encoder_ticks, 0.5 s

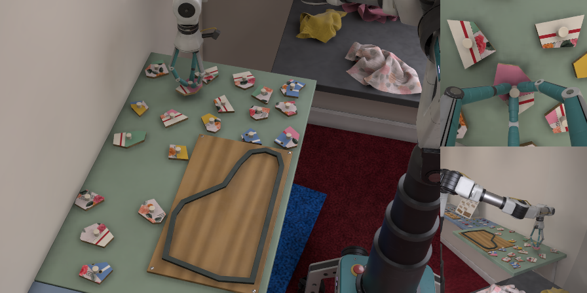R joints 66 40 -63 50 -111 85 106, 664 -357 48, 0 0 -100, 17 99 0, 9, tips 0 -10 199, 11 6 199, -9 6 199. Torso joints 412. Base. Camera 378 1156 1420, 9 -67 -73, -99 -13 1
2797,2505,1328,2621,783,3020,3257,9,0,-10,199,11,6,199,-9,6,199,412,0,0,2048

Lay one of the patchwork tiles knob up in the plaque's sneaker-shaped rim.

2782,2583,1289,2931,815,3068,2999,0,0,-5,197,3,2,197,-2,1,196,412,0,0,2048
